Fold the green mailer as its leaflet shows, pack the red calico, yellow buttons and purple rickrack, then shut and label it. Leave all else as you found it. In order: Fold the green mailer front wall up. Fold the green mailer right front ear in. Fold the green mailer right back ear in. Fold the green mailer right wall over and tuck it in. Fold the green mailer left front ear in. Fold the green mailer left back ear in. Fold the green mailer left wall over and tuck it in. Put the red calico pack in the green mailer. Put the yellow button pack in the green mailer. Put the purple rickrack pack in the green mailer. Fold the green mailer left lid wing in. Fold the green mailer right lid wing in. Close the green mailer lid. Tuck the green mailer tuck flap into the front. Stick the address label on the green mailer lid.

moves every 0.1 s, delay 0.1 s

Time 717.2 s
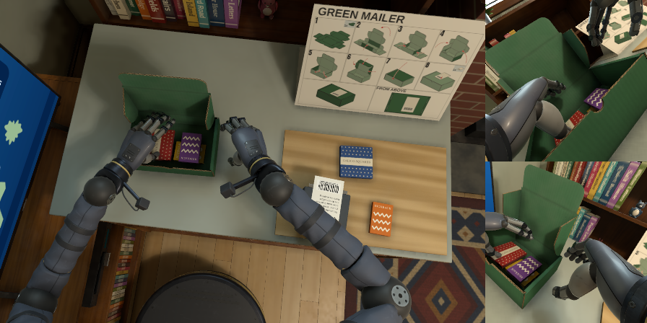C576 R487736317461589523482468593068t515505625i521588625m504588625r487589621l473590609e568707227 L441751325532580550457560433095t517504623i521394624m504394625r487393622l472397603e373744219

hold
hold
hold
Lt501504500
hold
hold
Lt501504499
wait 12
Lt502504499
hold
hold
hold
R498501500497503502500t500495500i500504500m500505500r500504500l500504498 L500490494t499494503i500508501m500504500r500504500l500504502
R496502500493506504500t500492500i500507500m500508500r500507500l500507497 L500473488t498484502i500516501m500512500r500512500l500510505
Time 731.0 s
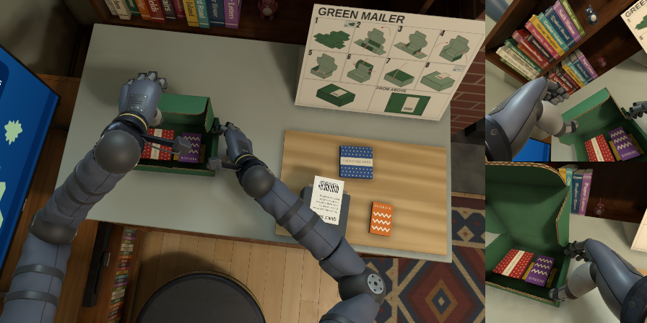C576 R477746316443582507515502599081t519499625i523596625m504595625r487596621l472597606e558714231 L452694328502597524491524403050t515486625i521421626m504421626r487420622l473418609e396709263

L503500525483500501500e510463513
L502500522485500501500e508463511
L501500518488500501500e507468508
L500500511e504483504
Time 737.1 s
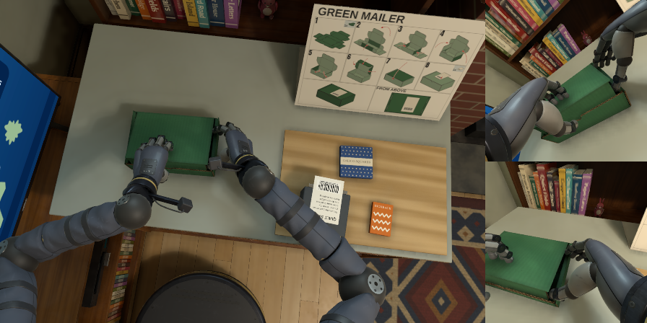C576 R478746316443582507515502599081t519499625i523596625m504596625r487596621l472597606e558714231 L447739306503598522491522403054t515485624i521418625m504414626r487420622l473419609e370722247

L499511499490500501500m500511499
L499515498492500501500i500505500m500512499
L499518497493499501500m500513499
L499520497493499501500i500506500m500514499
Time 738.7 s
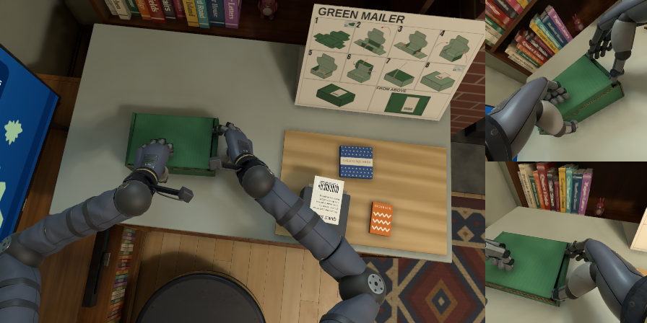C576 R478745316443582507515502599081t517500625i523596625m504596625r487596621l472597606e559714231 L447742304500600506491506401048t515485624i521421625m504423625r487420622l473419609e373722249

R514494500
R515489500 L499506500499499500500m499500501
R515483500t498498499i499500500 L499509499m499497502
R511482499 L500508499m500496501
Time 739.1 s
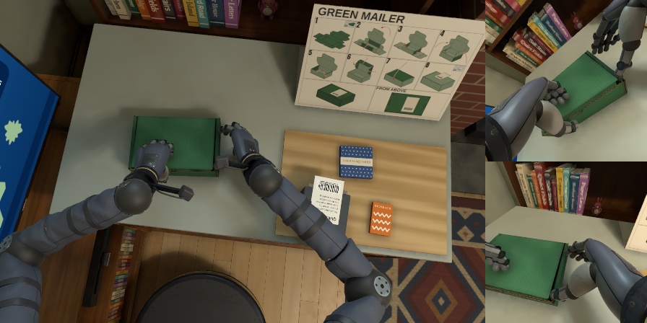C576 R482743316443582505514503599081t516499625i521596625m504596625r487596621l472597606e562712230 L447742304500600504491504400046t515485624i521421625m505427625r487420622l473419609e373722249

R507482499t499499500 L500510498499499500500m500494502
R505486500 L500512498m500493502
R503491501 L500514499498499500500m499493502
R501497502 L500514499m499492502e499501498
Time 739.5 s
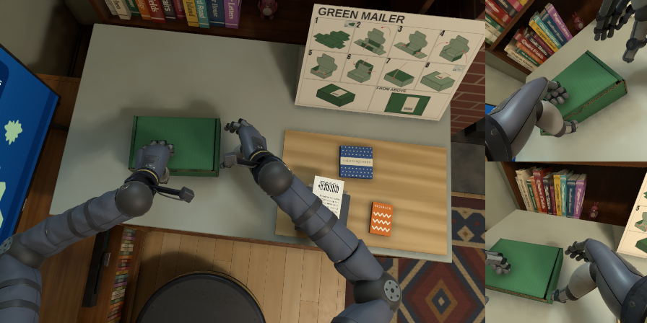C576 R486736315443582505514504599083t515498624i521596625m504596625r487596621l472597606e565708230 L447743304501600506492506400048t515485624i521420625m504426624r487420622l473419609e373722249

R500500502 L500514499497499501500m499491503
Lm500491503
R500502502 Lm500490504
Li501503501m500489504
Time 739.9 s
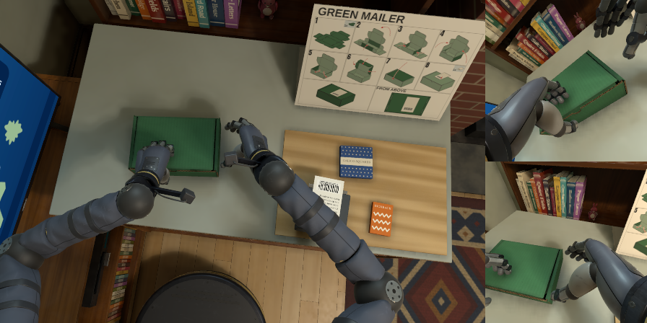C576 R486734315443582505514504599083t515498625i521596625m504596625r487596621l472597606e565707230 L447743304501600507494507400049t515485624i521419625m504425624r487420622l473419609e373722249

hold
Lm500488504
R501502503 Li500504500m500487503
hold
R500502503 Li500505500m500486504
hold
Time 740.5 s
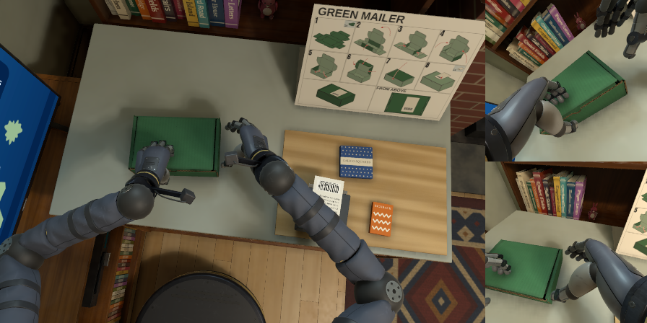C576 R487734315443582505514504599083t515498625i521596625m504596625r487596621l472597606e565707230 L447743304501600507494507400050t515485624i521419626m504422625r487420622l473419609e373722249

Li501505500m500487503
L500512501
L500509501i501506499m499487503
L500506502
L501503502i500506499
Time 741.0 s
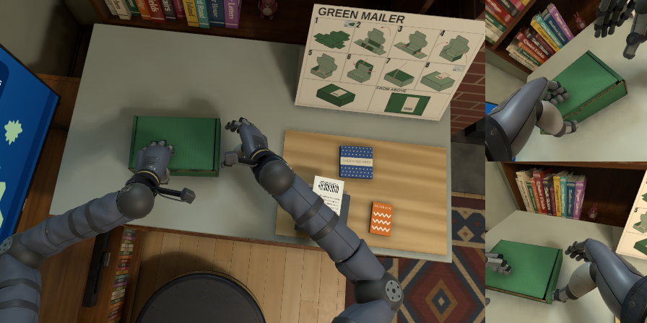C576 R486735315443582505514504599083t515498625i521596625m504596625r487596621l472597606e565708230 L447743304500600506494506400050t515485624i522421625m504420625r487420622l473419609e373722249

L500500502
L500498502i499498500
R500501501 L500496502i500496500m500496501
L500494501i500496501m500500501
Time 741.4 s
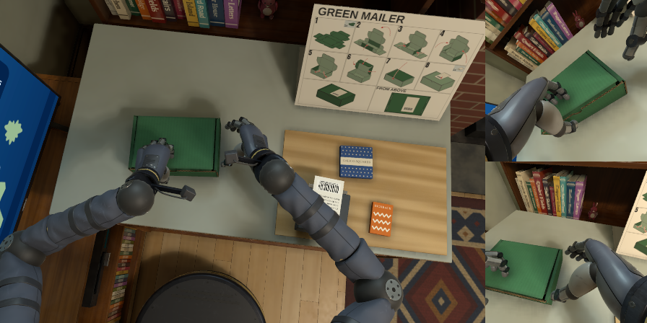C576 R486735316443582505514504599083t515498625i521596625m504596625r487596621l472597606e565708230 L447742304500600504494504400053t515485624i521424625m503410628r487420622l473419609e374721250

L500492500m501508499
L501492500m501510498
L501494500m500509497
hold
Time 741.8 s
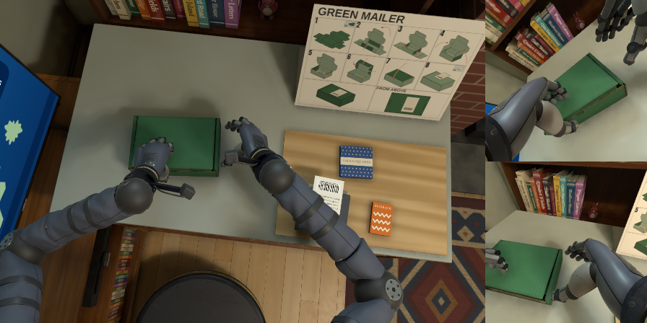C576 R486735316443582505514504599083t515498625i521596625m504596625r487596621l472597606e565708230 L448739304500600503494503400051t515485624i521421626m504418626r487420622l473419609e375720251

hold
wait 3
L499499499
hold
hold
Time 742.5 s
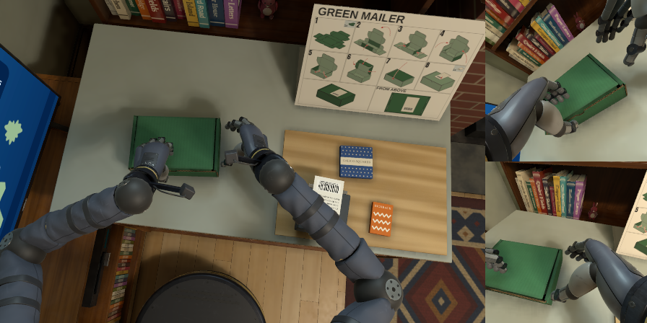C576 R486735316443582504514504599083t515498625i521596625m504596625r487596621l472597606e565708230 L448738304500600503494503400050t515485624i521421626m504421625r487420622l473419609e375720251

hold
R494507501500498500500 L506501499504500500500
R488513502500496500500e493502505 L513501499507499500500
R486517502500496500500 L517502498509499499500
R489516502500497500500 L517502498510499499500
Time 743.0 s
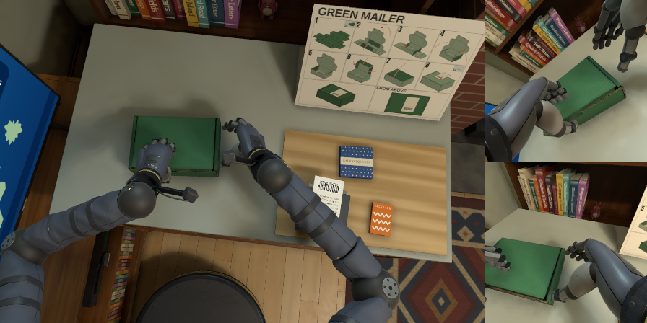C576 R485737316443582503512504599083t515498625i521596625m504596625r487596621l472597606e563708231 L449738304500600507494507400050t515485624i521421626m504421625r487420622l473419609e376721251

R492516501 L517502498511499500500
R496513500 L517501498511499500500
R498511500 L516502499510499499500
R499509500 L513503501509499499500
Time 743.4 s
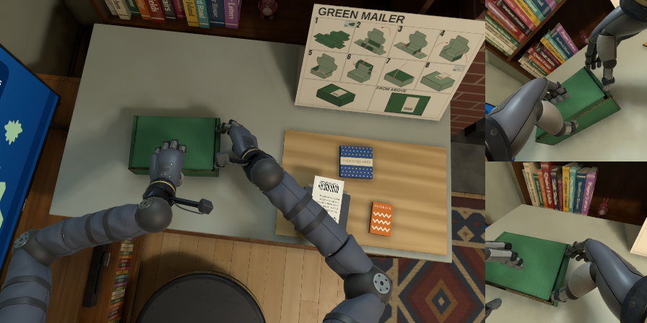C576 R480744317443582501508505600083t515498625i521596625m504596625r487596621l472597606e560711232 L457739304501597524496524403050t515485624i521421626m504421625r487420622l473419609e381724250

R500509500 L508504503507499500500
R500512499 L504506505505500500500
R499512499 L501506507504500500500e498500500
Ri498501500 L500506507504500500500e497499500
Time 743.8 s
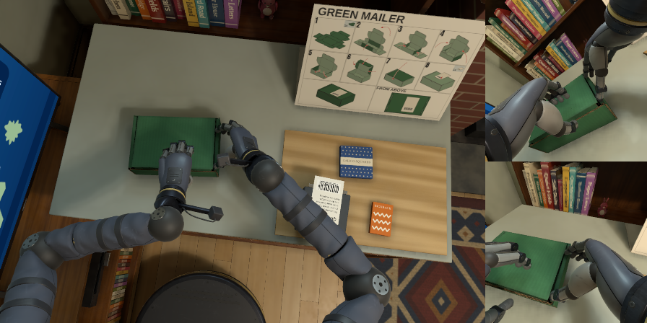C576 R480745317442582502508504600083t517497625i523595625m504596625r487596621l472597606e560711231 L461740305501594534497534406050t515485624i521421626m504421625r487420622l473419609e383725250

Rt497501500i497501500 L499503505
hold
Rt496501500
Ri496502499 L500501502
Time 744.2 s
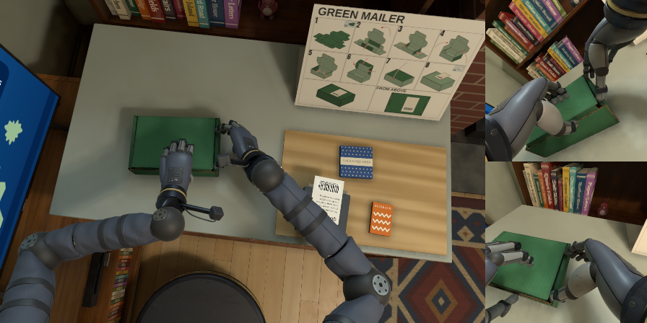C576 R480745317442582502508503600083t517497625i522595626m504596625r487596621l472597606e560712231 L461741306501593538497538407050t515485624i521421626m504421625r487420622l473419609e382725249

hold
Rt495501499 L500501504
L500502506
Rt495502500i496502500 L500502507
L500501506
